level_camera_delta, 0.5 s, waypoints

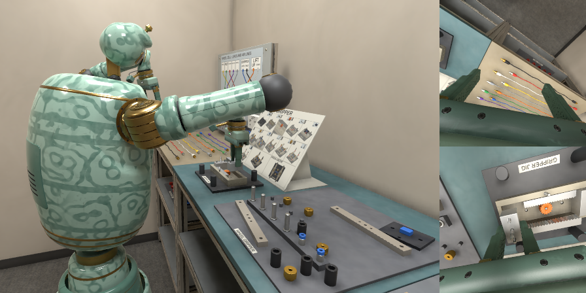R 61 294 967, 1 100 0, -35 0 94, 27. L -304 115 1269, 16 98 13, -65 0 76, 110. Base. Camera 388, 0 24 97, 100 0 0

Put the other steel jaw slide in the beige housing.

R499518501500500500473 L500500500
